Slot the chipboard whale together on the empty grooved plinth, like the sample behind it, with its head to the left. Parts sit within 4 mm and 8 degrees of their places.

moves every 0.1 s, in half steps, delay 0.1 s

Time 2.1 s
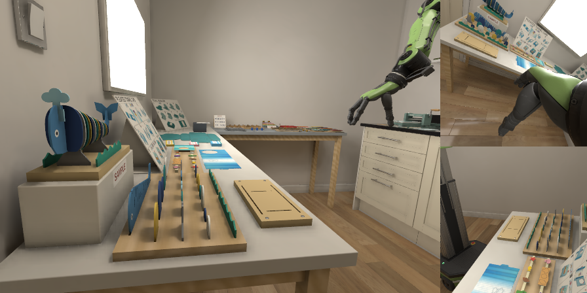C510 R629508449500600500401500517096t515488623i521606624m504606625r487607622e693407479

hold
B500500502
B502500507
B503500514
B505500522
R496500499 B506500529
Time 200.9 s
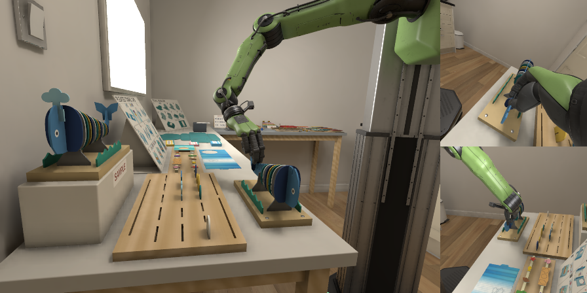C510 R528535416526596492526485405004t515541623i522561625m503560624r490540566e540434465

hold
hold
Rt500499500
Rt499498501i500498500m500497500
Rt500504500
Rt500503500i500498500
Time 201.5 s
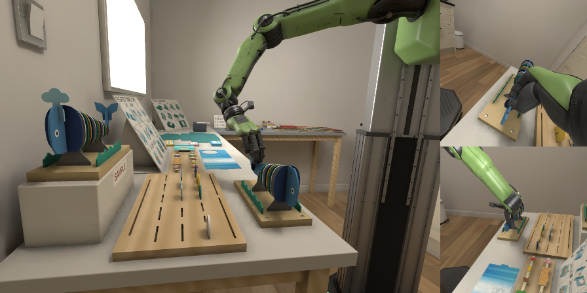C510 R528535416526596492526485405006t514540623i522561625m503560624r490540566e540434465

Rt501505499i500498500m501497500
Ri500498500
Ri500498500
Rt500504499i500498500m500497500
Rt500504498i499498500
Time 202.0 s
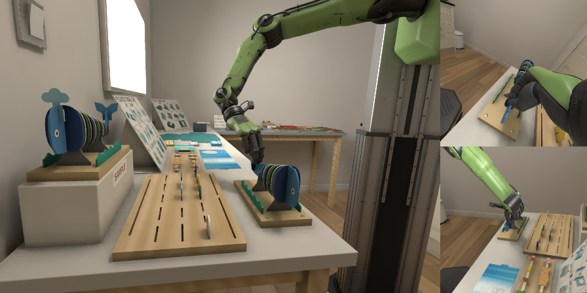C510 R527535416526596492526485405000t515543624i522558625m504557624r490540566e540434465

Rt500503498i499498500m499497500
Ri499497500
Ri500496499m500497499
hold
hold
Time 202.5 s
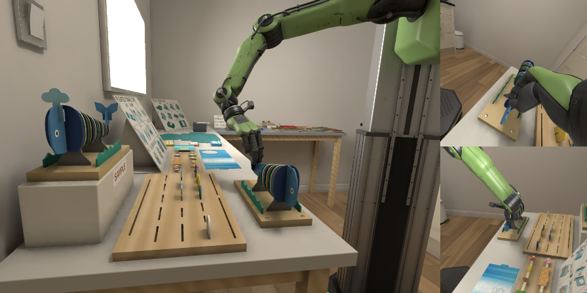C510 R528535416526596492526485405000t515542623i521556625m503555625r490540566e540434465

hold
R500496500
R500482500e500482500
R502468500e500468500
R502462500e500462500
R502470500e500470500
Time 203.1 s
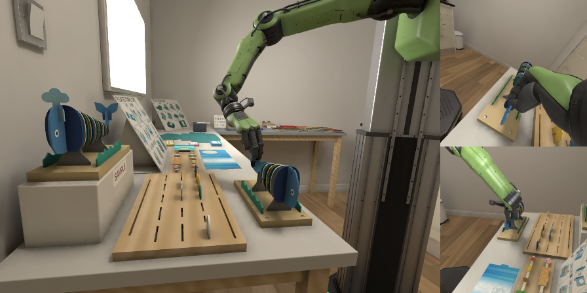C510 R527531416526596492526485405000t515542623i521556625m504554625r490540566e540430465

R502486500t500500501
hold
hold
hold
R500498500
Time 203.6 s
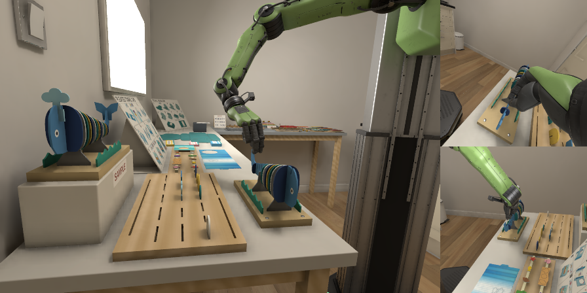C510 R528527416526596492526485405000t514543623i521555625m504553624r490540566e540427465

hold
hold
hold
hold
hold
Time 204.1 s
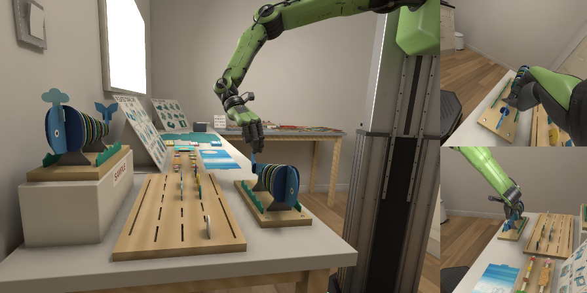C510 R527527416526596492526485405000t514543623i521555625m504553624r490540566e540427465

hold
hold
hold
R492502497502508500500t501489501i502507501m503508501
R483504495502518498500
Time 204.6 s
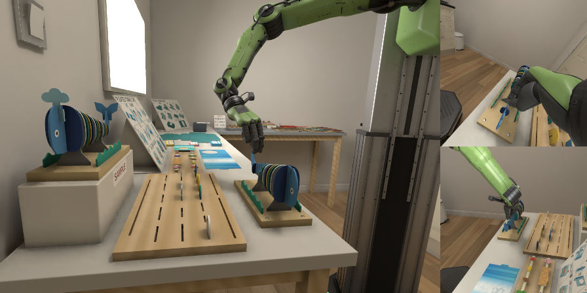C510 R527527416526596492526485405000t514543623i521555625m504553624r490540566e540427465

R471510493504532499500i502505501
R459516489507544497500t500497500
R449518489509554495500m500501500
R441522490509560495500
R439524490507562495500
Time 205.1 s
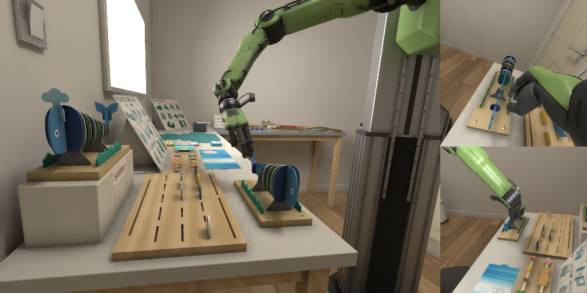C510 R520530414525596489499489401013t515532624i523561626m507561625r490540566e542430467

R439522492507564495500
R440520496507564497500
R441516498504564499500
R443514503502564498500
R444510507502564498500
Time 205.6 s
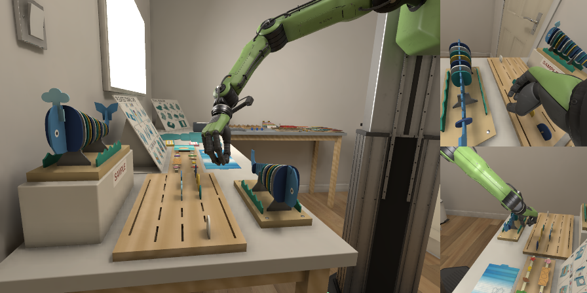C510 R504535412522596482444497417014t515532624i523561626m507561625r490540566e544436469

R446508509500564498500
R451506512498562500500
R459504513498556502500
R469500515499546504500
R480498511500532502500
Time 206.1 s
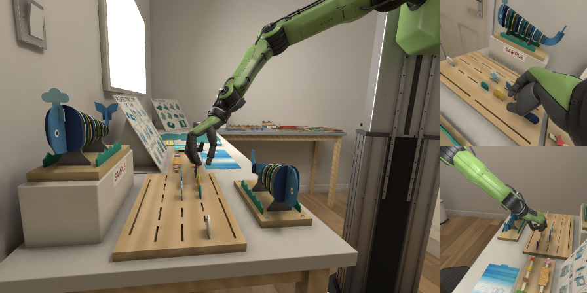C510 R488538415508596471406498466014t515532624i523561626m507561625r490540566e546439469

R487498508498520502500
R493500503500512502500
R498500502
hold
hold
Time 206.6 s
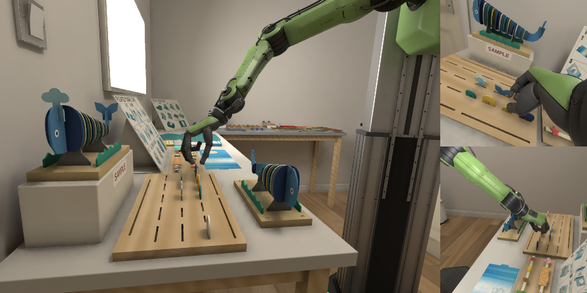C510 R485537417501595470401496484014t515532624i523561626m507561625r490540566e546440470

hold
R500504500e498504500
R500518500e498516500
R500534498e498534500
R500544498e500544500
R500542498e498542500
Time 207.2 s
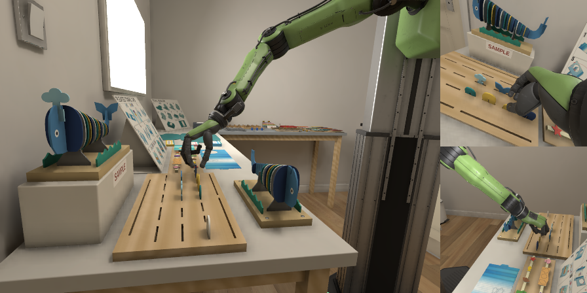C510 R485541417501595470401496484014t515532624i523561626m507561625r490540566e546443470

R500532500e498532500
R500516500e500516500
hold
hold
Rt500503500i499498500m499497500
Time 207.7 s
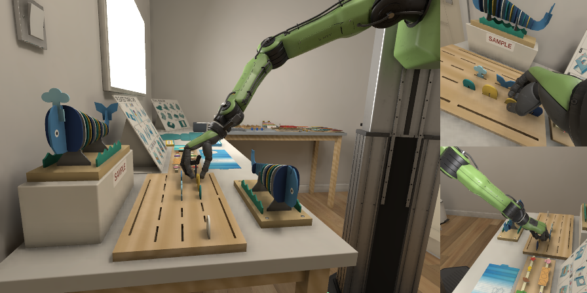C510 R485548417501595470401496484014t515532624i523561626m507561625r490540566e545450469

Rt500504500i498496499
Rt500505500i498496499
Rt500506500i499496499m499497500
Rt501507499i499496499m499497500
Ri500496499m499496499
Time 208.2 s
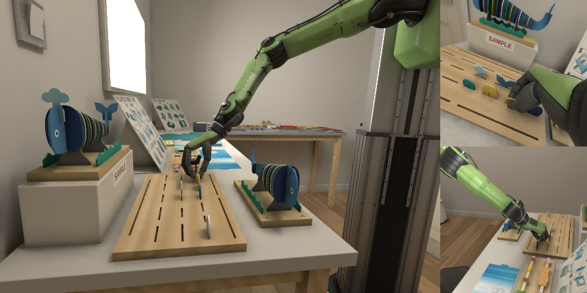C510 R485548417501595470401496484003t515539624i521556625m505557625r490540566e546450469

Rt501506498i500496498m499496498
Rt501508497i500495498m499496498
Rt500509497i499495498m500496498
Rt500511496i499496499m500496499
hold
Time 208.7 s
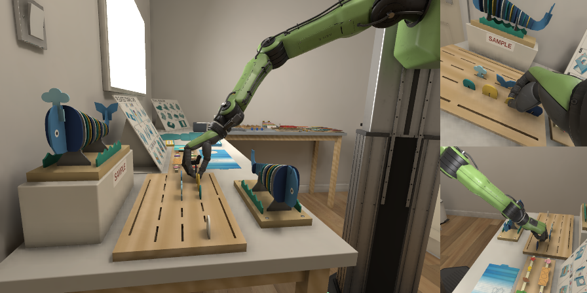C510 R485548417501595470401496484000t516541624i521555624m504555624r490540566e546450469

Rt501512496m501496499
R500498500
R500488500e500488500
R500472500e500474500
R502458500e498458500
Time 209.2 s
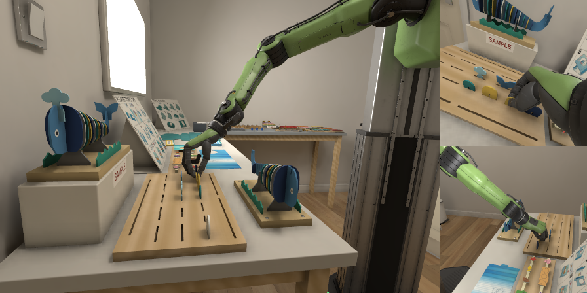C510 R485547417501595470401496484000t516542624i521556625m504555625r490540566e545449469

R502450500e496448499
R502450500e498448500
R502460500498500500500e504462503
R502476502e504478503
hold
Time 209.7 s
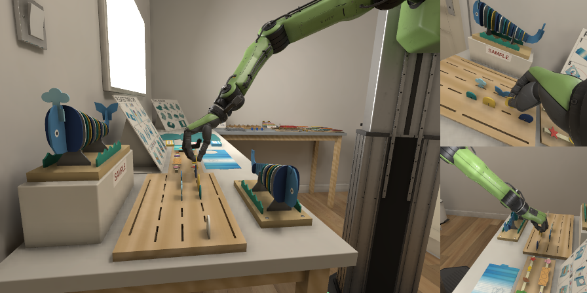C510 R485535417501595470401496484000t516542624i521556625m504555625r490540566e545437469

hold
hold
hold
hold
R510500491500484498500
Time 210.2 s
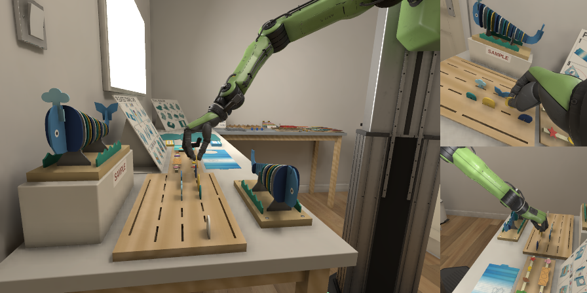C510 R485534417502595470401496484000t516542624i521556625m504555625r490540566e546437470

R521500481501466496500
R535498475501450496500
R545494475500440498500
R550488478500434498500
R556484483498434500500
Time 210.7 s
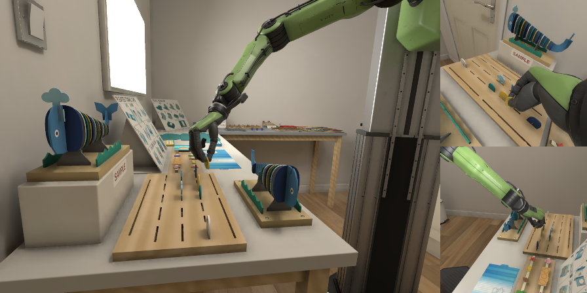C510 R493534412515595473415498447000t516542624i521556625m504555625r490540566e545436469

R559482488496434499500
R560478490494434501500
R562474494494434501500
R565472499492434501500
R567472501492434501500
